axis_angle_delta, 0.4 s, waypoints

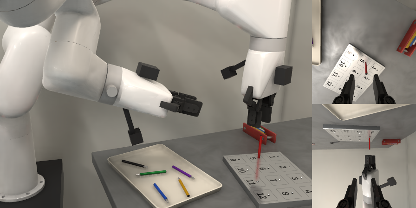R 435 149 176, 95 0 -31, 0 100 0, 26. L 625 180 128, 0 0 -100, 86 50 0, 36. Camera 220 -472 395, 22 92 -32, 97 -24 1

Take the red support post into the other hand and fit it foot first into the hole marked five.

right position: -0.1 0.0 0.0
left position: -3.2 0.8 3.9; rotation: -0.03 0.99 -0.10 0.9
